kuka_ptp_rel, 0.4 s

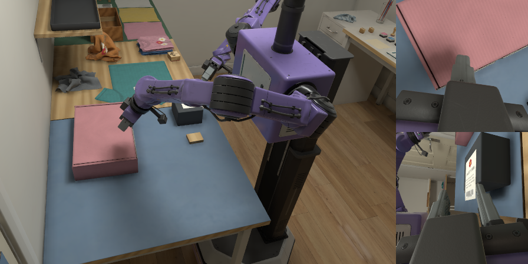R joints 62 142 49 125 25 -80 -61, 161 -364 119, 68 71 -17, 16 -38 -91, 45. L joints 116 8 56 93 81 43 -143, 552 -78 159, 41 -33 -85, -62 -79 0, 0. Torso joints 730. Base. Camera 631 825 896, -28 -71 -64, -95 31 7

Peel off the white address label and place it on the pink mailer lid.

R: PTP_REL {A1 -1.10, A2 -4.41, A3 -12.07, A4 -0.64, A5 11.84, A6 -2.01, A7 -6.81}
R: GRIP(43.7)
L: PTP_REL {A1 0.20, A2 0.10, A3 0.13, A4 0.09, A5 0.18, A6 0.18, A7 -0.21}
SET_torso({t1 -1.9})
